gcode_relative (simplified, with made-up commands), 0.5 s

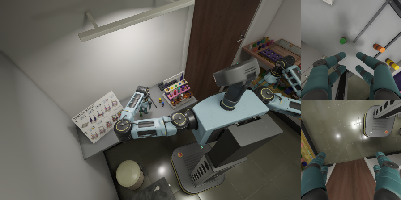R 193 -452 215, 0 1 -100, 2 100 1, 112, tips 19 -66 131, 19 66 131, -19 66 131, -19 -66 131. L 378 346 93, 0 -1 -100, 75 -66 1, 23, tips 19 20 131, 19 -20 131, -19 -20 131, -19 20 131. Base. Camera -241 421 1061, 58 -11 -81, -29 -95 -8

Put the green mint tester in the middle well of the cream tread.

T1 G91 G1 X-0.3 Y0.3 Z0.2
T2 G91 G1 X-1.4 Y20.5 Z-4.0 A-0.1 B0.4 C1.1 S23.3
